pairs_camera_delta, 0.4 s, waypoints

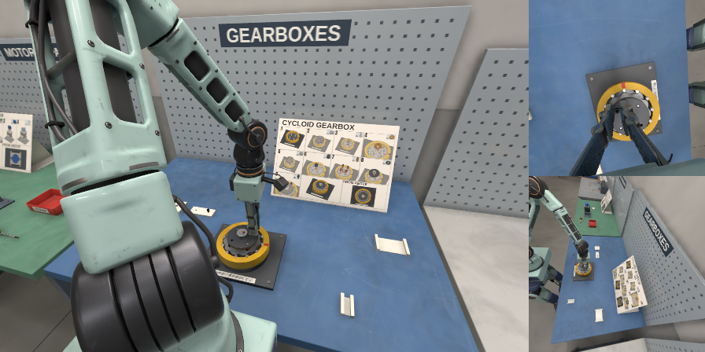R -28 141 677, 3 84 54, -18 54 -82, 14. Base. Camera 584, -3 -84 -54

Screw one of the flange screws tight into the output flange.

position x=-1 y=-3 z=+6 rotation rx=-1.6 ry=-43.7 rz=-28.1 grip=-1 | base forward=+0 left=+0 turn_left=+0.0
